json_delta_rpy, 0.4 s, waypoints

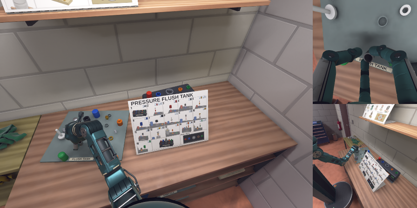R 488 401 89, 15 38 -91, -33 -85 -41, 18, tips 0 -15 151, 16 9 152, -17 10 152. Base. Camera 111 0 726, 71 0 -70, 0 -100 0

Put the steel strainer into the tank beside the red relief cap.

{"arm": {"position": {"x": 98.6, "y": -91.4, "z": 100.3}, "rotation": {"roll": 0.0, "pitch": 0.0, "yaw": -11.9}, "grip": 0.03, "thumb": {"thumb_x": 0.0, "thumb_y": 0.2, "thumb_z": -0.1}, "index": {"index_x": -6.2, "index_y": -3.5, "index_z": -3.0}, "middle": {"middle_x": 6.2, "middle_y": -3.5, "middle_z": -3.0}}, "base": {"forward": -0.1, "left": 0.0, "turn_left": 0.0}}
